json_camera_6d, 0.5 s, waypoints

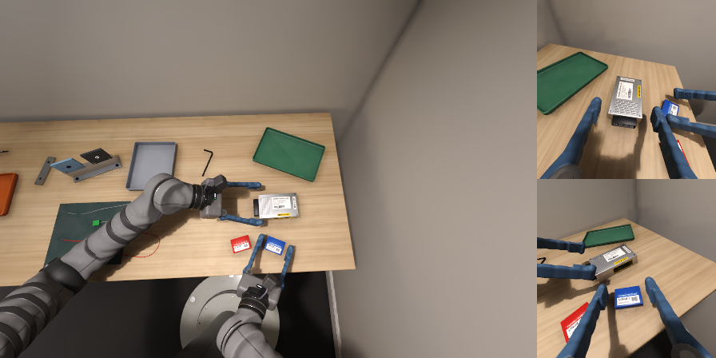R 18 192 688, 30 -57 77, 93 34 -12, 72. L -37 73 708, 81 15 57, 6 94 -35, 96. Camera 1550, 1 -35 -94
{"right": {"position": [0.018, 0.192, 0.688], "rotation": [0.191, -0.750, -0.633, 0.934, 0.337, -0.117], "gripper": 0.072}, "left": {"position": [-0.037, 0.073, 0.708], "rotation": [0.583, -0.317, -0.748, 0.065, 0.936, -0.346], "gripper": 0.096}}

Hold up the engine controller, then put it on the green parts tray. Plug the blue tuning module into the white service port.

{"right": {"position": [0.014, 0.206, 0.702], "rotation": [0.216, -0.790, -0.573, 0.934, 0.338, -0.114], "gripper": 0.072}, "left": {"position": [-0.011, 0.087, 0.745], "rotation": [0.583, -0.318, -0.748, 0.064, 0.935, -0.348], "gripper": 0.096}}
